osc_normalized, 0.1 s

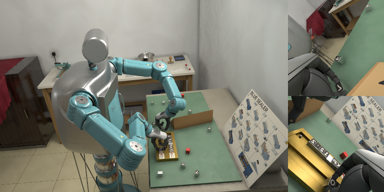R 368 -86 45, 2 -2 -100, 99 12 2, 10, tips 16 29 124, 16 64 125, 7 44 63. L 366 105 36, 0 0 -100, 95 -32 0, 10, tips 15 -29 124, 15 -64 125, 7 -43 74. Base. Camera 498 -1062 912, -17 86 -48, 99 14 -10

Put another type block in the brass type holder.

[0.000, -0.004, 0.011, 0.000, 0.000, 0.000, 0.74, 0.000, 0.000, 0.000, 0.000, 0.000, 0.000, 0.000, 0.000, 0.000, -0.003, -0.001, 0.001, 0.000, 0.000, 0.000, 1.00, 0.006, -0.049, -0.012, 0.012, 0.048, -0.018, 0.000, 0.002, -0.016, 0.000, 0.000, 0.000]
